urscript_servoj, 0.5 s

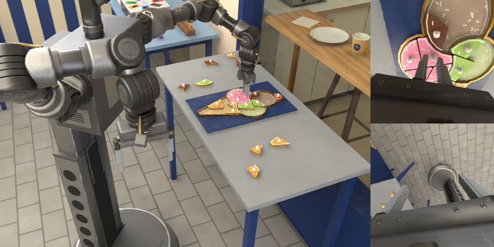R joints 158 45 -137 117 -79 42 -163, 410 -380 1285, 0 0 -100, -77 -64 0, 110. L joints 86 70 -114 82 -63 2 -44, 435 598 898, 0 0 -100, 54 -84 0, 20. Torso joints 825. Base. Camera 778 -1008 1945, -30 73 -61, 93 36 -3
servoj([2.7518, 0.7829, -2.3863, 2.0364, -1.3843, 0.7244, -2.8458]) # right
rq_move(0) # right
servoj([1.5081, 1.2218, -1.9821, 1.4352, -1.1038, 0.0362, -0.7737]) # left
rq_move(210) # left
set_torso([0.825])
set_base([0.000, 0.000, 0.0000])

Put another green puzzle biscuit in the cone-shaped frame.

servoj([2.7531, 0.7832, -2.3856, 2.0382, -1.3845, 0.7248, -2.8444]) # right
servoj([1.5713, 1.4344, -1.9483, 1.6466, -1.1971, -0.0306, -0.7939]) # left
set_base([0.000, 0.000, 0.0001])
